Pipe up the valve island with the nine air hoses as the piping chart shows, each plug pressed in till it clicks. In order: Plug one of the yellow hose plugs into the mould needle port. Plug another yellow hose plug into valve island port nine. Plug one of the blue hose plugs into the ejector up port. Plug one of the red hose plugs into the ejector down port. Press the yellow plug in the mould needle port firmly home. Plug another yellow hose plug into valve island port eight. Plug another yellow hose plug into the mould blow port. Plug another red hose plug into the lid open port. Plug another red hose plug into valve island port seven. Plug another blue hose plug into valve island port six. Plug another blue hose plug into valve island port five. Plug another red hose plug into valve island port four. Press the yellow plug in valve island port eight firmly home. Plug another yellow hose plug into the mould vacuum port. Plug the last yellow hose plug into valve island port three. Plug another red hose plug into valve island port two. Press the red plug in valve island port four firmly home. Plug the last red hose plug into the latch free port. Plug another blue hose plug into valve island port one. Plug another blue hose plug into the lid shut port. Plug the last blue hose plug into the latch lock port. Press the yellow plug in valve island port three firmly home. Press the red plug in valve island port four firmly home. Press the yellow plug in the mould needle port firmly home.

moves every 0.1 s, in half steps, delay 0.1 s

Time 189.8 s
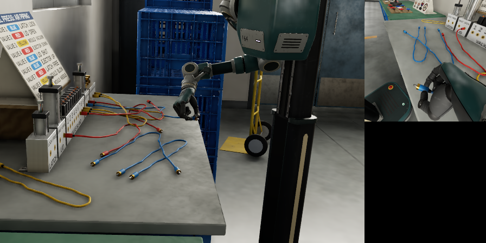C516 R516613642538586466433500426002t518534606i518557608m507545563r490542556l478542551e589551672

hold
hold
hold
hold
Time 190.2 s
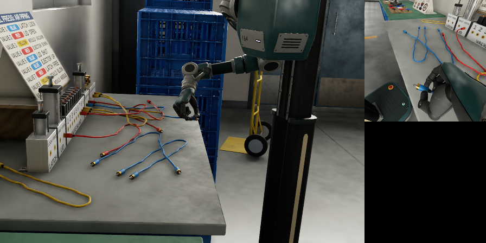C516 R516613642538586466433500426002t518534606i518557608m507545563r490542556l478542551e589551672

hold
hold
hold
hold
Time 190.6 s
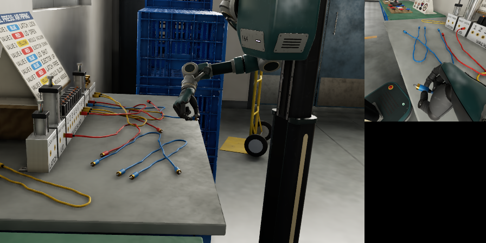C516 R516613642538586466433500426002t518534606i518557608m507545563r490542556l478542551e589551672

hold
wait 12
R488498497502512498500t500506497i501493496
R476494495504526498500t500510495i502489494m500500501r500500501l500499501
R464492492508540496500t501514493i503486492
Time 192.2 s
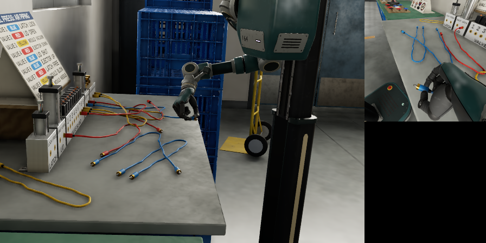C516 R515613642538586465431500427002t518534606i518557608m507545563r490542556l478542551e589551671

R458492492508550494500r500501500
R450490492508556492500m500500499l500500499
R448490492508558492500
R446488491506558492500t502516491i503486491
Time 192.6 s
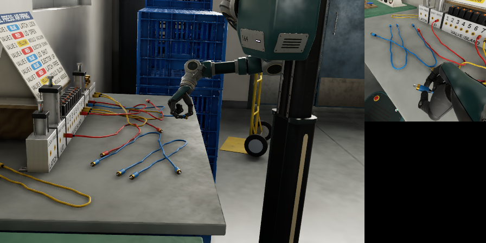C516 R505611640527587458410508457002t517534606i518557608m507545563r490543556l478541551e592553667

R448490492504560494500
R448492492504560498500t503518489i504483489
R448492490504560502500t502515492i503486492
R448492490504560504500t503518490i504483489e505536442
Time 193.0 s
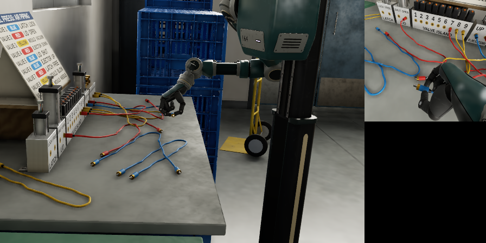C516 R494609639512587453401511496001t518534606i519557608m507545563r490543556l478541551e594558660

R448494490506562506500t502515492i503486492r499500499e500532448
R448494490506560506500t503518489i504483489e494534448
R448494490508560506500t503521487i504481487e485542435
R449496488508560506500t503523485i505479485e476548421
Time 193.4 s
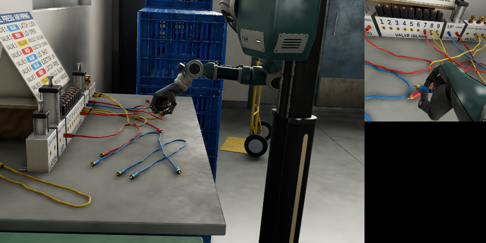C516 R485608638491589454406508533001t518534606i518557608m507545563r490543556l478541551e594565648

R449496488510560506500t504525482i506477482e468552410
R449496488512560509500t504528480i506475480e459550404
R449498488514558509500e451546404
R461500488514546507500e457534426
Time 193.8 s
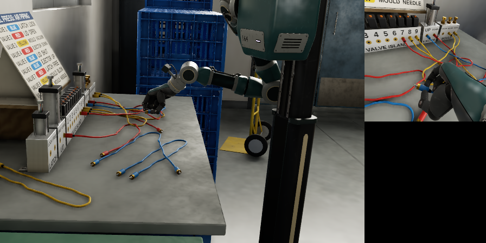C516 R472607636468590470430499571000t518535606i518557608m507545563r489543555l478541551e589575632

R480500493e476518461
R496500498504508500500t505525482i506476481e492506490
Rt504523484i505477483
Rt503519488i504481487m500501498r500501499l500501499
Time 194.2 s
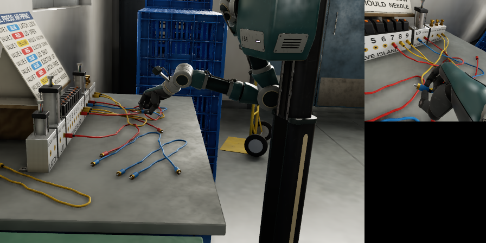C516 R468607636462590480442494581000t518535606i518557608m507545563r489543555l478541551e583579622

Rt502515491i503485491
Rt502513493i502487493m500501499
Ri502487492l501500500
hold
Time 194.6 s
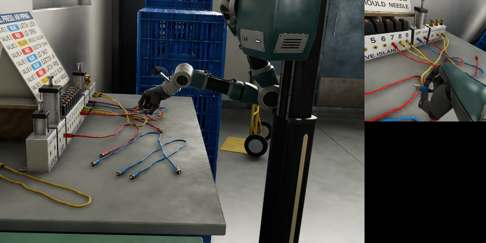C516 R468607636462590480442494581002t517535606i520557608m507546561r489544555l477542550e583579622

R502500500
Rt503514492i500487492m500499501r500499501l501500501
hold
hold
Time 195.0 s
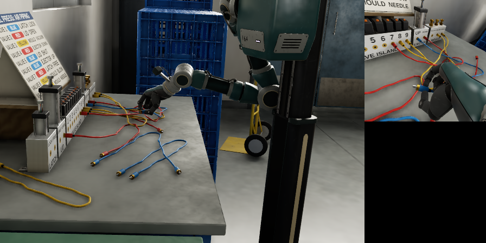C516 R468607636462590480442494581002t517534606i520557608m507545562r490543555l478542550e583579622

hold
hold
hold
hold
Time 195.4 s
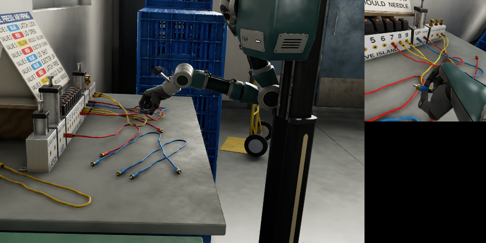C516 R468607636462590480442494581001t518534606i518557608m507545562r490543556l478542551e583579622

hold
hold
hold
hold
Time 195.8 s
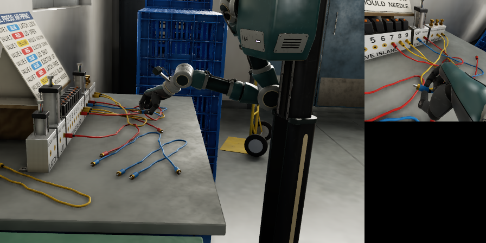C516 R468607636462590480442494581001t518534606i519557608m507545562r490543556l478542551e583579622

R492500498502504500500e490504500
R482500495504508502500e480508499
R470502493506512502500e468514500
R464504492506514502500e458516504
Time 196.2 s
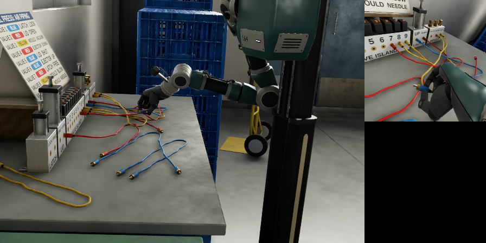C516 R466607636461590482445492583001t518534606i518557608m507545562r490543556l478542551e581580622

R460502494506516500500e452518508
R460504492508518500500e448518508
R458502492508518500500e445518509
R458502492508518502500e443516509
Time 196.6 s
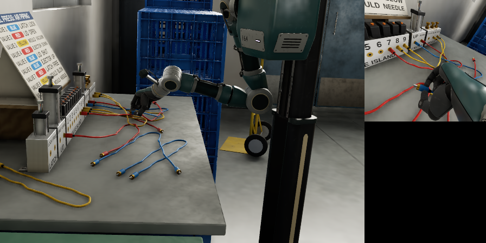C516 R459608635459591490453489588001t518534606i518557608m507545562r490543556l478542551e572583623

R458502494508518502500e441514511
R460504492508518500500e439510511
R460502492508516500500e435508513
R458502492508516500500e433506513
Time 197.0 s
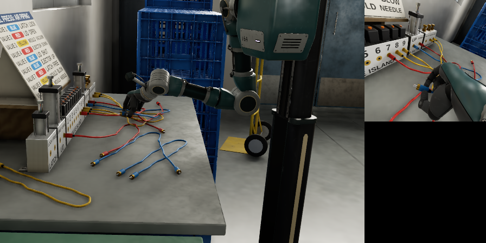C516 R449609634457590501466483592001t518534606i518557608m507545562r490543556l478542551e561586625

R458504492508518500500t503514492i502487493e431506513
R458502494508518500500e429502511
R460502494506518500500e429498511
R460502492506518498500i499486492e430496509
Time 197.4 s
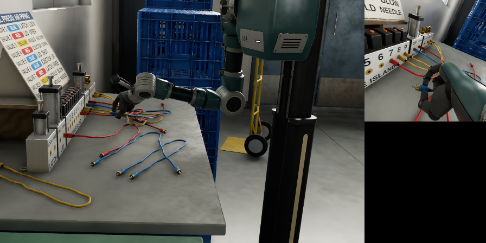C516 R441610634458590511477478595001t518534606i523556608m507545562r490543556l478542551e548587627

R460502492508518498500e428494507
R458502492508516498500t504516491i499485491e428490505
R460502494508516498500t504514492i502487492e430488501
R460502494506518498500e433488487
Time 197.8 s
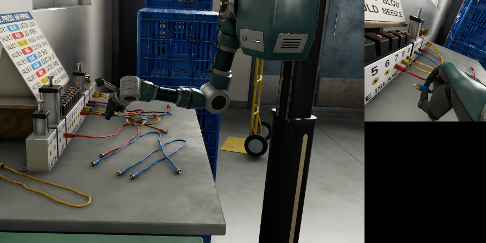C516 R433611633460590519487473596001t518534606i518557608m507545562r490543556l478542551e533586629

R460502494506518498500
R462502492506518498500t502516491i502486491
R466502492506516498500t502514492i502487492
R470502493506514498500
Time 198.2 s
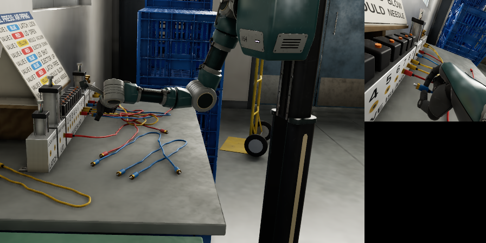C516 R424612633465589529500469595001t519534606i520557608m507545562r490543556l478542551e521583624

R476502495504510500500
R482500495504508500500
R490498498
hold
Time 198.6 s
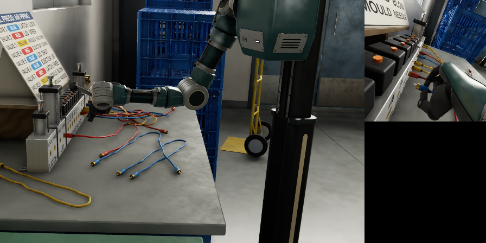C516 R419612632467588535506466594001t519534606i519557608m507545562r490543556l478542551e513581619

hold
hold
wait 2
R504498500
hold
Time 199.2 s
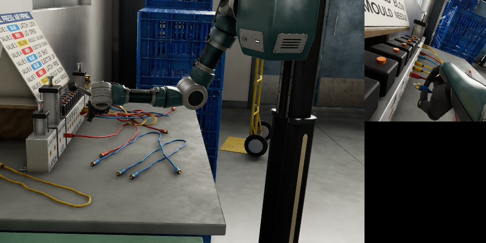C516 R419612632467588535506466594001t519534606i519557608m507545562r490543556l478542551e512580619

hold
hold
hold
R494500500500496494500
R486500501498492490500
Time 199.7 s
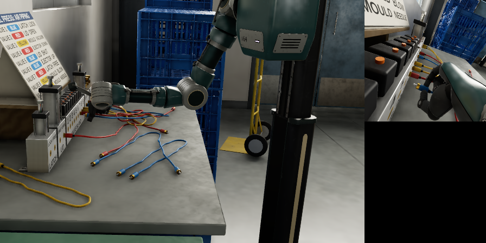C516 R419612632467588535506466594001t519534606i519557608m507545562r490543556l478542551e512581619

R480498501498490490500
R480498499500492494500
R484498497
R488498497
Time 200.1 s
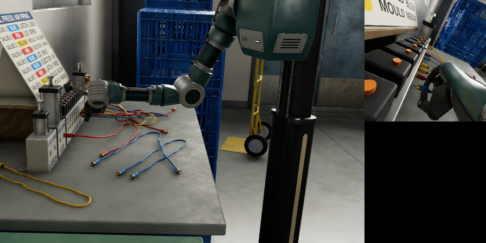C516 R416612633471590532499466594001t519534606i519557608m507545562r490543556l478542551e509579619

R490496498
R490496496t502515492i502486491
Rt502518490i503483489
Rt503521488i504481486
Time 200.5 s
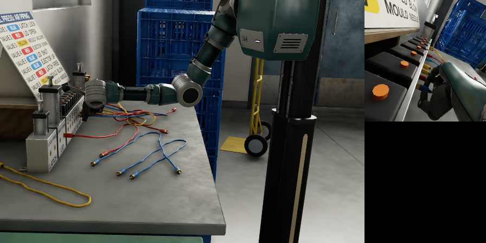C516 R414612633471590533499465594001t519535606i519557609m507545562r490543556l478542551e507578619

R496498496t503523486i504478484
Rt504525483i505476481
Rt505527480i507474479
Rt505527481
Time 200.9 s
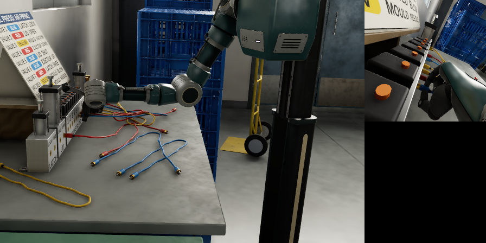C516 R413612633471590533499465594001t518535606i518557608m507545562r490543556l478542551e507578619

R494498498
R488498497
R484498495
R480496493
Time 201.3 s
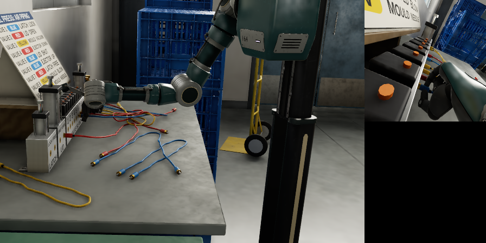C516 R413613633471590533499465594000t518536606i518557608m507545562r490543556l478542551e507578618

R478494493
R476496493t504526481
R476496493
hold
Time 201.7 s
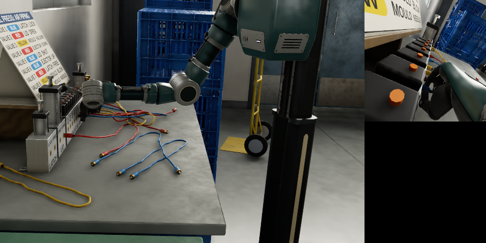C516 R411613633471590533499465594000t516536605i518558608m507545562r490543556l478542551e505577618

R490496494
R500496498
R504496498
hold
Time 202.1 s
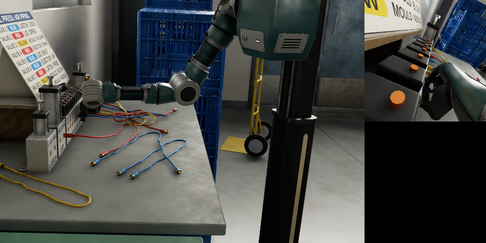C516 R411613633471590533499466594000t516537606i518558609m507545562r490543556l478542551e505577618

R502496496
hold
hold
hold
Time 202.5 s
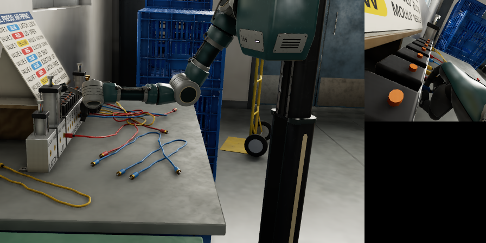C516 R411613633471590533499466594000t516536606i518558609m507545562r490543556l478542551e506577618

hold
hold
hold
hold
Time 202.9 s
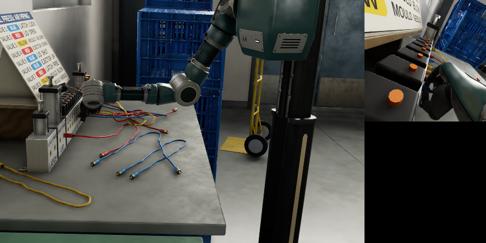C516 R411613633471590533499466594000t516536606i518558609m507545562r490543556l478542551e506577618

hold
Rt503518488i504481487
Rt501505498i501495498
R502494496t500499500i500501500
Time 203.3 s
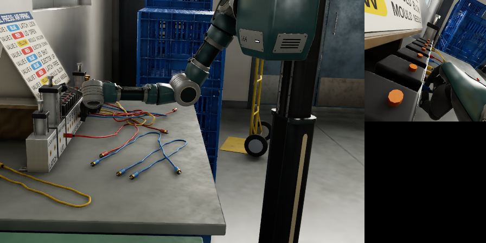C516 R411613633471590533499466594000t516536606i518558609m507545562r490543556l478542551e506577618

R504490494t500498500
R515472487i500501499
R527456473498496500500t500497500i500501499
R541452442494480502500t500493500i499506499m500499503r500499502l500499501e540518510
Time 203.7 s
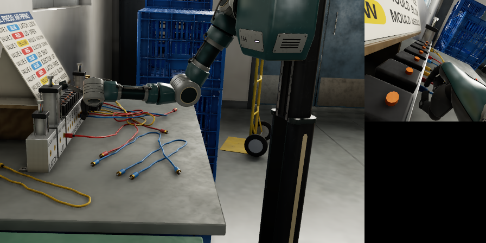C516 R413609631471590532498466594003t516534606i518560609m507545562r490543556l478542551e506578618

R550464412490462504500t501493501i499507499m500498507r501497504l501497503
R553480388486446503500m500499509r500499505l500499504
R552494378482440501500i500502500m500499507r500499503l501497504e556520535
R548502374480436499500m500501505r500500502l500499506e544512544
